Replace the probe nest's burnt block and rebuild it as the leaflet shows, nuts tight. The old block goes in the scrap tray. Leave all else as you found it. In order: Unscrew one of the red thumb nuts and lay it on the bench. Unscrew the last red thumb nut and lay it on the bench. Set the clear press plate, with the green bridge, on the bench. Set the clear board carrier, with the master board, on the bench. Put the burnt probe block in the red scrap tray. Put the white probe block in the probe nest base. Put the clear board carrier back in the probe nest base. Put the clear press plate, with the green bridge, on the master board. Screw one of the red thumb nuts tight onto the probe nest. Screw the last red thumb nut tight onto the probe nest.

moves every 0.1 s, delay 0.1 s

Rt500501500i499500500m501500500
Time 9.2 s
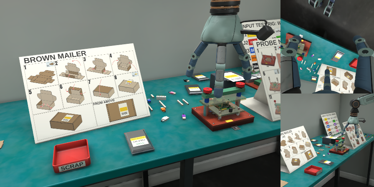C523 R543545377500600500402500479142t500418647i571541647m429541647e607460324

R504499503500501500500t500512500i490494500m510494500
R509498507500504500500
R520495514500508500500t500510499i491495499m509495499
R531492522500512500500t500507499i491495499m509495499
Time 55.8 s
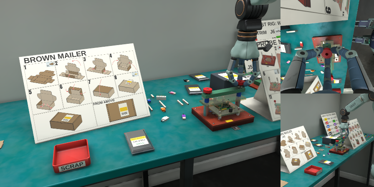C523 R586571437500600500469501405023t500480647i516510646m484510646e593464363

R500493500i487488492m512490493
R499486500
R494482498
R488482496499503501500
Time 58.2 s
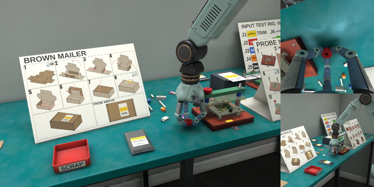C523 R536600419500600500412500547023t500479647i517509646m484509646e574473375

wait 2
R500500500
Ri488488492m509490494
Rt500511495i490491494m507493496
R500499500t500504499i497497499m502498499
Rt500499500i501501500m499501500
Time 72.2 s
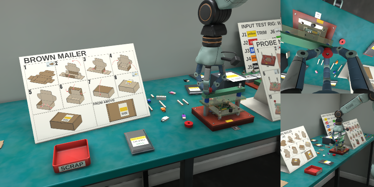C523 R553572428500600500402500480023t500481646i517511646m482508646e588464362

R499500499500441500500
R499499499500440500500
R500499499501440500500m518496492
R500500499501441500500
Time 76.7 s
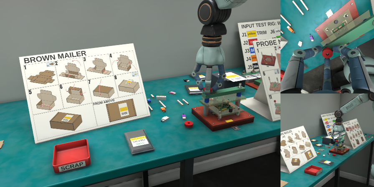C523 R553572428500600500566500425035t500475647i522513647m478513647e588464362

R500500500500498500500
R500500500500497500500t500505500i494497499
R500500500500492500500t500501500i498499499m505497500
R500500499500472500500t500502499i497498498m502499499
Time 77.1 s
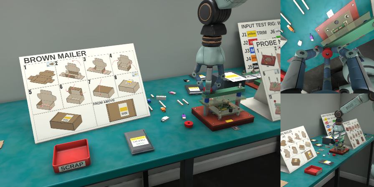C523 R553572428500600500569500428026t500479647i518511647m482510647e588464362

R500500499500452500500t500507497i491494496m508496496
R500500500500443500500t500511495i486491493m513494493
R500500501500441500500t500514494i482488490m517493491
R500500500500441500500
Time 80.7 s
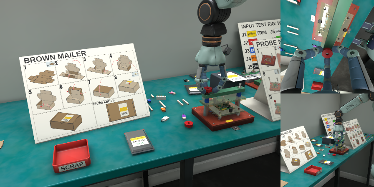C523 R553572427500600500497500400031t500476647i521512647m481511646e588464362

R500500500500559500500m498501500
R500500500500560500500
R500500500500559500500
R500500500500559500500i499500499
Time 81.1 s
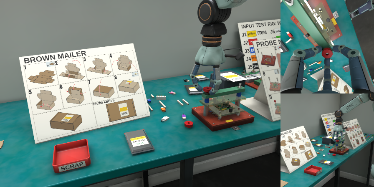C523 R553572427500600500421500439034t500475647i523512647m479512646e588464362

R500500500500560500500
R500500500499560500500
R500500500499559500500
R500500500500558500500
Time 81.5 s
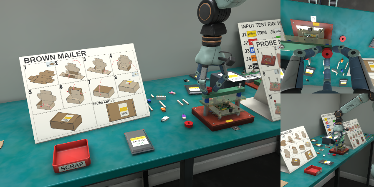C523 R553572427500600500403500523034t500475647i522512646m478513646e588464362

R500500500501559500500
R500500500500559500500
R500500500500559501500
R500500500500559500500
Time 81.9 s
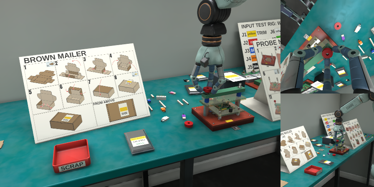C523 R553572427500600500456500590034t500475647i522512646m478513646e588464362

R500500500500559500500
R500500500500560500500
R500500500500560500500
R500500500500559500500
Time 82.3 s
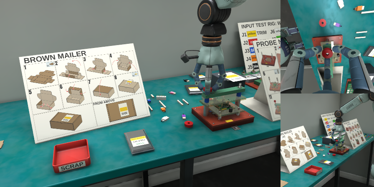C523 R553572427500600500543500591034t500475647i522512646m478513646e588464362

R500500500500559500500
R500500500500560500500
R500500500500559500500
R500500500500560500500
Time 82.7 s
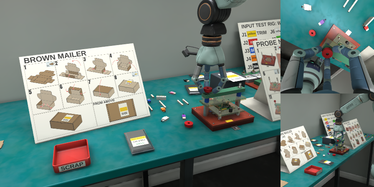C523 R553572427500600500597500524034t500475647i522512646m478513646e588464362

R500500500500559500500
R500500500500559500500
R500500500500555500500
R500500500500534500500
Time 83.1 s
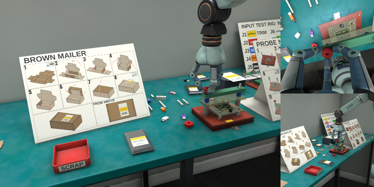C523 R553572427500600500580500440034t500475647i522512646m478513646e588464362

hold
R500500500500502500500
hold
hold
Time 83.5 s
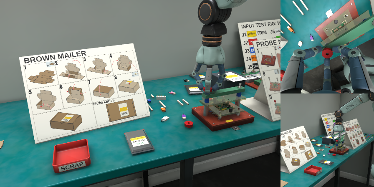C523 R553572427500600500566500425034t500475647i522512646m478513646e588464362

R499500500500498500500t500505500i496498500m504498500
hold
R500500500500497499500t500505500m504498500
R500500500500492500500t500505500i500501500m504498500
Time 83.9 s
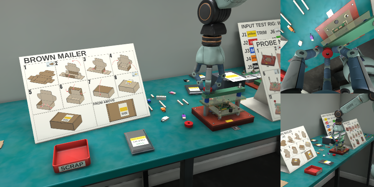C523 R553572428500600500568500426028t500479647i520511647m481511646e588464362

R500500500500472500500t500500499m504498500
R500500499500452500500t500503499i497498499m502499499
R500500499500443500500t500507497i491494496m508496496
R501500500500441500500t500512495i486491493m513493493
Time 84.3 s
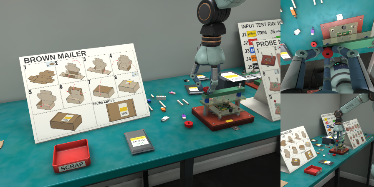C523 R553572427500600500595500469025t500480647i519512647m482509647e588464362

R501500501500441500500t500513494i483489491m516492491
R500500501500441500500i485490492
R500499501500441500500m517494492
R500499501500440500500i486489492m517495492
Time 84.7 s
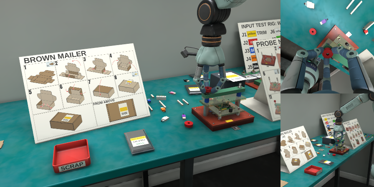C523 R553572427500600500585500553022t500482646i517512646m482508646e588464362

R500500501500440501500
R499499501500441501500
R499499501500441500500
R499500501500441500500
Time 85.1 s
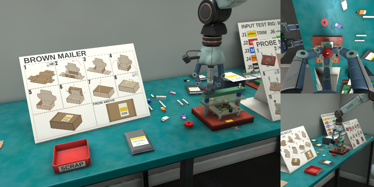C523 R553572427500600500512500599022t500482646i517511646m483508646e588464362

R499499500500441500500i486489492m518496492
R499499500500441500500
R498500500500441500500
R498499500500441500500
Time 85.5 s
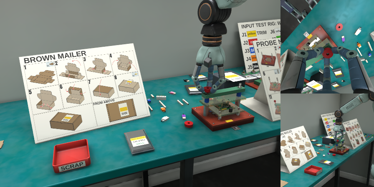C523 R553572428500600500430500572022t500482646i517511646m483508646e588464362

R498499500500441500500
R498500499500440500500
R499499499500440500500
R499499499500441500500
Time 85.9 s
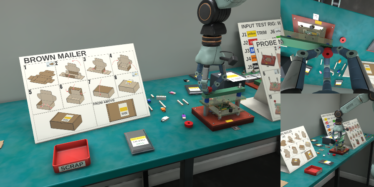C523 R553572428500600500400500491022t500481646i517511646m483508646e588464362

R499500498500441500500
R499499498500441500500
R500499498499440500500
R500500498499441500500
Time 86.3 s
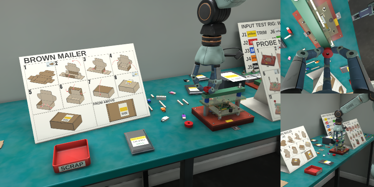C523 R553572428500600500444500417022t500481646i518511646m483508646e588464362

R500499499500441500500i486489492m518497492
R500499499500444500500
R501500499500465500500
R501500499500488500500
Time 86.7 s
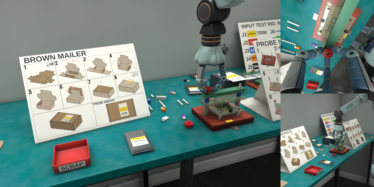C523 R553572428500600500523500403022t500482646i518510646m484509646e588464362

hold
hold
R501499499500501500500t500506497i492495496m508498496
R501499499500503500500t500499500i499500500m500499500
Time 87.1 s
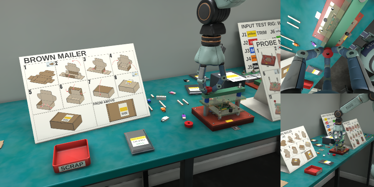C523 R553572428500600500527500404022t500482646i519510646m484509646e588464362

R502500500500504500500t500498500i502501500m498501500
R501500500500508500500t500496500i503502500m497502500
R501500500500527500500i503502500m498502500
R500500500500548500500i501501500
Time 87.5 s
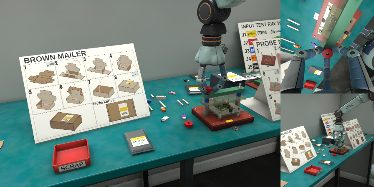C523 R553572428500600500516500401029t500478646i521511646m481511646e588464362

R500500500500557500500t500499500m498501500
R500500500500558500500t500499500m498501500
R500500500500558500500t500498500
R500500500500559500500i500501500
